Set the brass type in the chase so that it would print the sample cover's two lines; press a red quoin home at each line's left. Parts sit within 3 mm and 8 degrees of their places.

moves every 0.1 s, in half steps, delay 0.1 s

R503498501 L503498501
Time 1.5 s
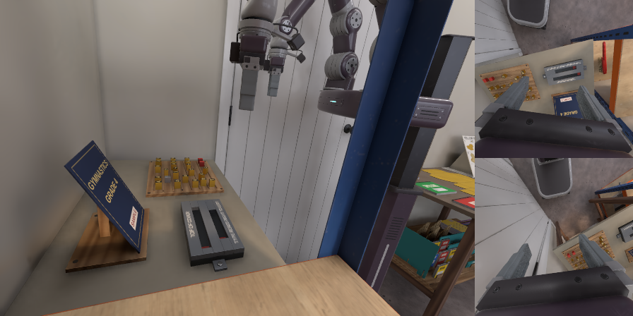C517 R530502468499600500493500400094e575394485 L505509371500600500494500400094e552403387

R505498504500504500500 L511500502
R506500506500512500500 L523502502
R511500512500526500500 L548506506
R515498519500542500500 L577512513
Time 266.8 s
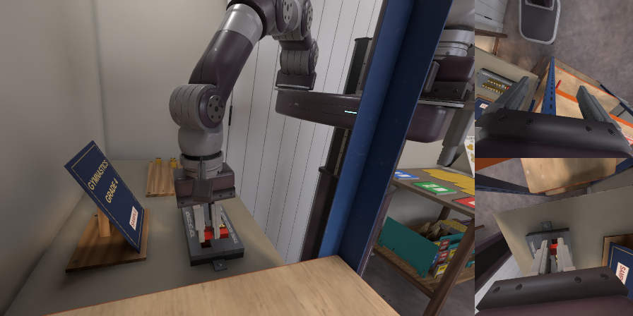C517 R491566333512599504407513467017e509461374 L565517331500600500561500421094e583395349

R502500503
R503506505
R503508505
R501508504
R499508503
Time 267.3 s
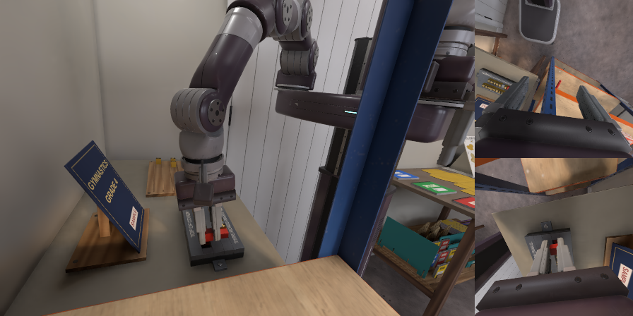C517 R492567333512599504407513467017e509461374 L565517331500600500561500421094e583395349

R499508503
R501508504
R499508503
R498506501
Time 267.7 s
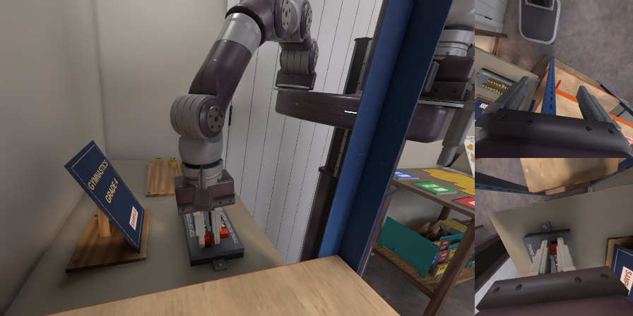C517 R491569334512599504407513467017e508463374 L565517331500600500561500421094e583395349

R498502501
R496502501499500503500
R494504499498500504500
R496506501497500507500
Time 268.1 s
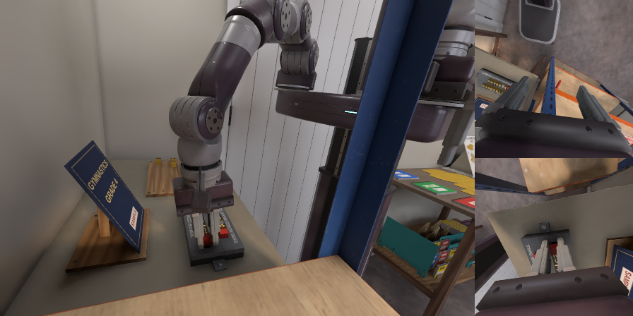C517 R491570333511599504406512467017e508464374 L565517331500600500561500421094e583395349

R499506503497500509500
R501502502496500512500
R501502502495500513500
R503502501495500511500
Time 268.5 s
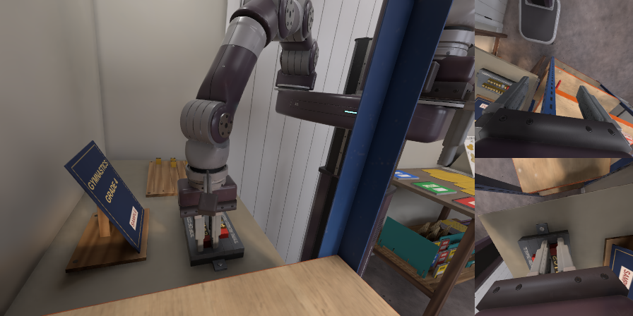C517 R491571333504600502406504467017e510463374 L565517331500600500561500421094e583395349

hold
hold
R499504503
R499508503
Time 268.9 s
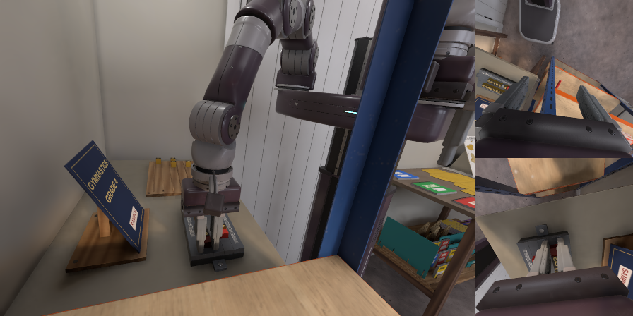C517 R491572333500600500406500467017e511462374 L565517331500600500561500421094e583395349

R501510504
R501514504
R501516504
R499518503
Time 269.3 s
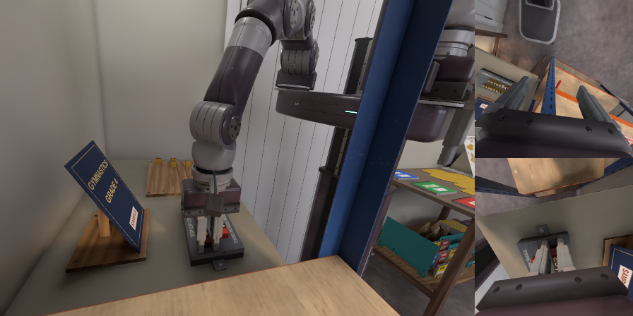C517 R491572333500600500406500467017e511462374 L565517331500600500561500421094e583395349

hold
hold
hold
R501510504
R501504504
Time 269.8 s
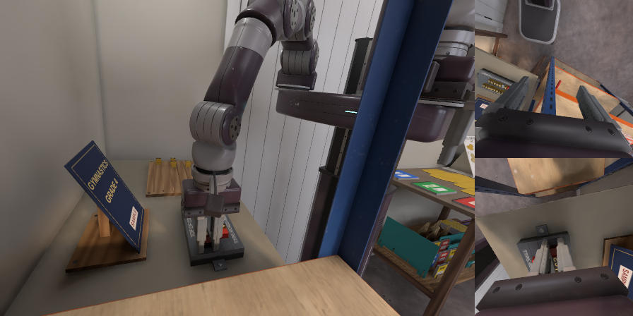C517 R491572333500600500406500467017e511463373 L565517332500600500561500421094e583395349

R499498503500500500500
R499496503
R499494503
hold
hold
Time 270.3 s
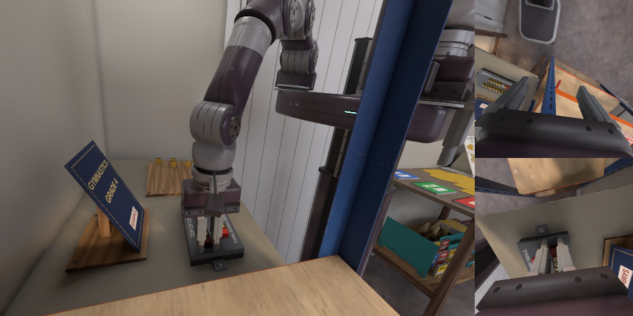C517 R491572333500600500406500467017e512462374 L565517331500600500561500421094e584395349

R499498503
hold
hold
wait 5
R499498503500500500510
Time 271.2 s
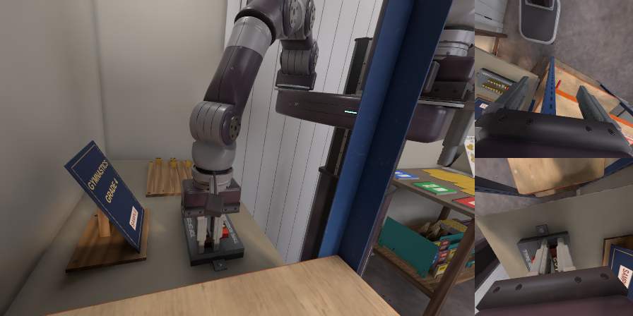C517 R491572333500600500406500467017e512462374 L565517331500600500561500421094e583395349

R499498503500500500506
R501496502
R502484503
R502468506500498500500
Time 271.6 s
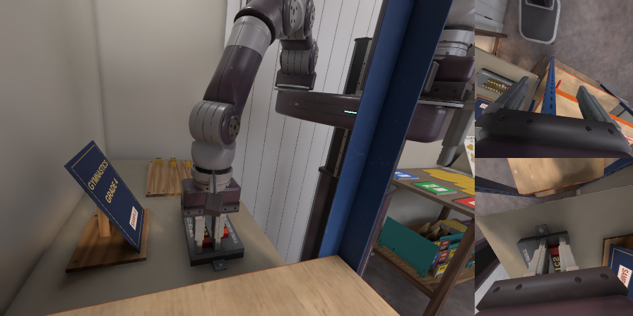C517 R491571333500600500406500467023e512462374 L565517331500600500561500421094e583395349

R504448509500496500500
R508430516500492500540
R519420531500484500540
R528420549500474500540
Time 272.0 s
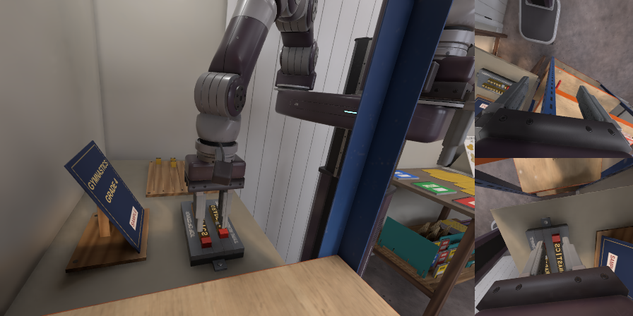C517 R492559336500600499407500462050e513451376 L565517331500600500561500421094e583395349

R536420560502468499531
R538428564502466499500
R530446552502472499500
R520466537502480499500
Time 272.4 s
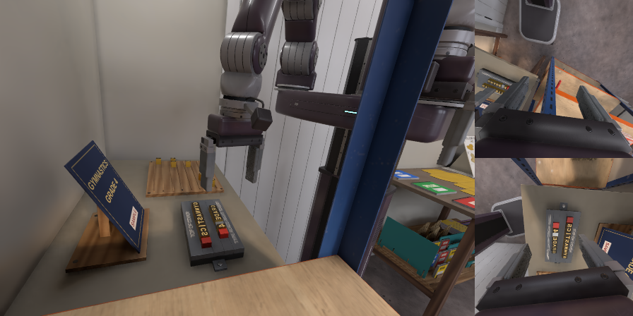C517 R500542349499600499420499440093e519429386 L565517331500600500561500421094e583395349

R512486521503488498500
R506496508
hold
R501498502
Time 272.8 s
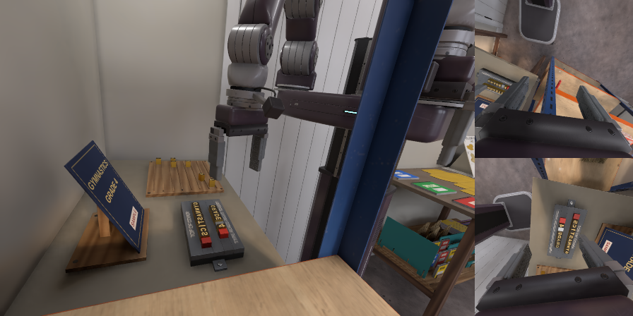C517 R502540351500600500423500436093e519427388 L565517331500600500561500421094e583395349

hold
hold
hold
hold
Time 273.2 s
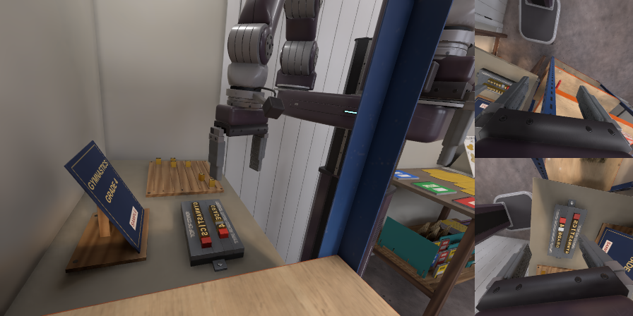C517 R502540351500600500423500436093e519427388 L565517331500600500561500421094e583395349

hold
hold
hold
hold
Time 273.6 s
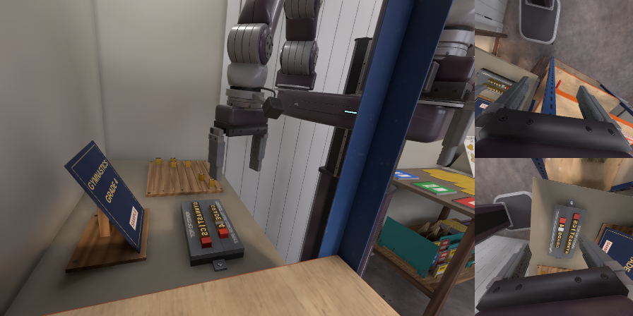C517 R502540351500600500423500436093e519427388 L565517331500600500561500421094e583395349

hold
hold
hold
hold
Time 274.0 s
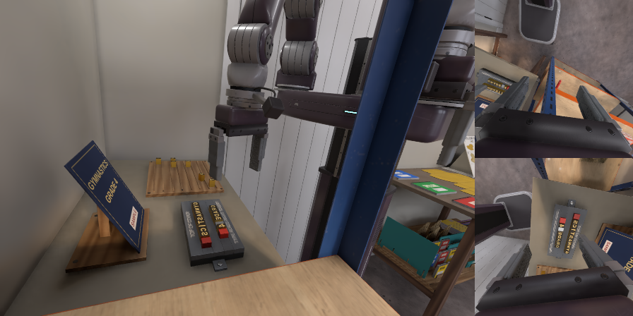C517 R502540351500600500423500436093e519427388 L565517331500600500561500421094e583395349

done
